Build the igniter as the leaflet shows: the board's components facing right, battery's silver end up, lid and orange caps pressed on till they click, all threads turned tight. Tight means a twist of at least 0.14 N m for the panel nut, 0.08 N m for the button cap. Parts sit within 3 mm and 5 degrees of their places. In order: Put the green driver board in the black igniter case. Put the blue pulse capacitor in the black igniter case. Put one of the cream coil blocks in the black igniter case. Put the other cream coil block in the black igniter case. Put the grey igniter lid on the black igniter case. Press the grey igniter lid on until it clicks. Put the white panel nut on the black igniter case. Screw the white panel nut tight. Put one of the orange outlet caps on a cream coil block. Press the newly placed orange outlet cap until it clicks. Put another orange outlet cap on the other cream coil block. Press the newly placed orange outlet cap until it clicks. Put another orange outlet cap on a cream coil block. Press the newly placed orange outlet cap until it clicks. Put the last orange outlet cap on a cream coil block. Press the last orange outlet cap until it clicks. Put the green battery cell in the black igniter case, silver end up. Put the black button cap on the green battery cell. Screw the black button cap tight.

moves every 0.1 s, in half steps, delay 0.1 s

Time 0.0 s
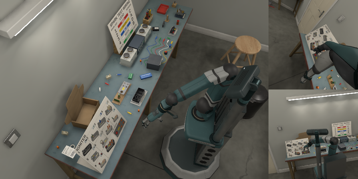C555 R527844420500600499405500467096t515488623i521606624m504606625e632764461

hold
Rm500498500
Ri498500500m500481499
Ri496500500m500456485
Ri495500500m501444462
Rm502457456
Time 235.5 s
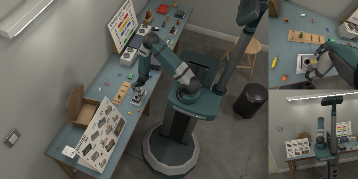C555 R501886503511594469442532575029t516517609i516578611m507543574e520739496

R498510490538434509500i500498497
R499510487540436508500t500502498m500500501
R499512487542438507500t500500499i500499500
R498512490541444505500t500501500i500499500
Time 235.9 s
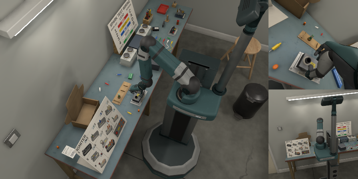C555 R501888502513599504411510545025t516519606i516575608m506543574e515745495

R498510490538450504500
R499512492531462503500
R500514494522474502500
R499512496513486501500
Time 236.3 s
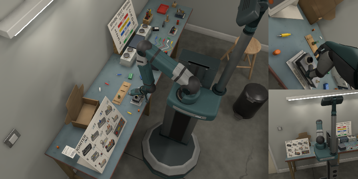C555 R500890502506595530402500518024t516519606i516575608m506543575e511752494

hold
R500502500500500500500
hold
hold
R500502500504494500500
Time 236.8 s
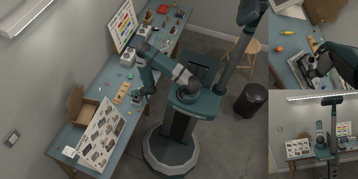C555 R500891502505595532401500516024t516519606i516575608m506543575e510754494

R499506498513486499500
R501510497519480499500
R501514497522478500500
R500514500522478500500
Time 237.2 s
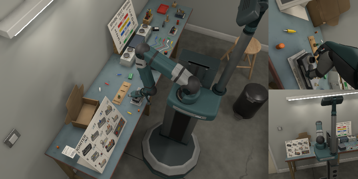C555 R500892502502591542400499506024t516519606i516575608m506543575e508759494

R500512500521480498500
R500508500514486499500
R501504497
hold
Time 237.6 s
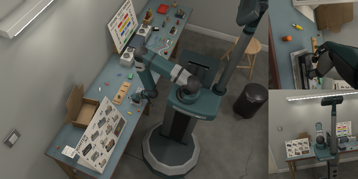C555 R500894502496585553400500493024t516519606i516574607m506543575e507763494

Rt500501500i500498500
Rt501504500i501495500
hold
hold
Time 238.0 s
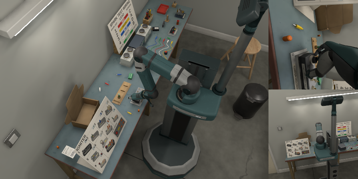C555 R499894502496585553400499493021t516522606i517572607m506543575e507763494

Rt500497500i500495500
hold
Ri500495500
Ri500495500
hold
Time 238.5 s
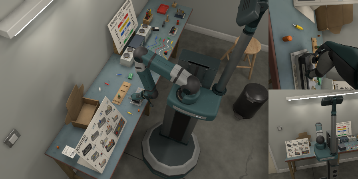C555 R499894502496585553400500493021t516519606i517568607m506543575e507763493

Ri500495500
hold
Ri500498500
Rt500504499i500497499m500500499
Rt501510498i502492497m500500497
Rt501515496i502487494
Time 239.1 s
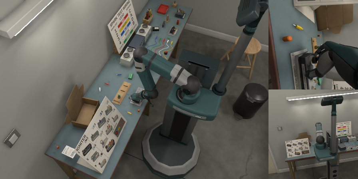C555 R499894502496585553400500493018t516521606i518565607m506543574e507763493

Rt501512497m500500497
Rt502513496i503486494m500500497
Ri503485494m500500497
Rm500500497
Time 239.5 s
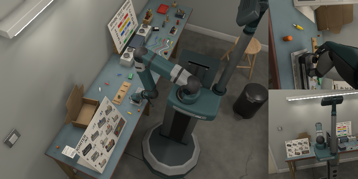C555 R500894502496585553400500493015t517524607i518565608m506543570e507763494

Rt501512495i502485493m500500497
hold
Rm500500497
R501504502493506499500
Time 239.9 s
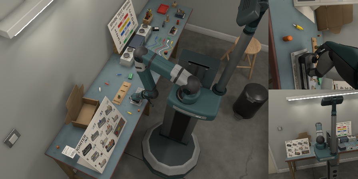C555 R500894502496585553400500493015t516525607i518565608m506543566e507763493

R501504502485514500500m500500497
R501504502478522500500
R501504502475526501500
R501504502473528502500m500501499
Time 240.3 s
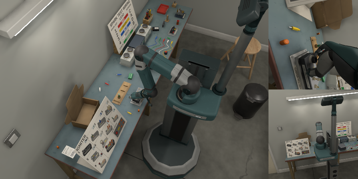C555 R500894502502591541400499507015t516525607i518565608m506543564e508759494

R501504502475528501500
R501504502475530503500
R503504501476532505500
R503504501477532507500
